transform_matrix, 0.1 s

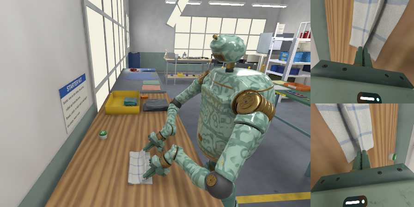R 458 -122 837, 73 1 -68, 68 -1 73, 3. L 462 105 833, 73 -1 -69, -69 1 -73, 3. Base. Camera 486 799 1518, -9 -93 -36, -100 8 2
right matrix: 0.004 0.681 0.733 0.458 1.000 -0.014 0.007 -0.122 0.015 0.733 -0.680 0.837; gripper: 0.003
left matrix: -0.011 -0.689 0.725 0.462 -1.000 0.008 -0.007 0.105 -0.001 -0.725 -0.689 0.833; gripper: 0.003
base: 0.000 0.000 0.000

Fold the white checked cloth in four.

right matrix: 0.004 0.663 0.749 0.451 1.000 -0.013 0.006 -0.122 0.014 0.749 -0.663 0.828; gripper: 0.005
left matrix: -0.011 -0.671 0.742 0.455 -1.000 0.007 -0.008 0.105 0.000 -0.742 -0.671 0.824; gripper: 0.006
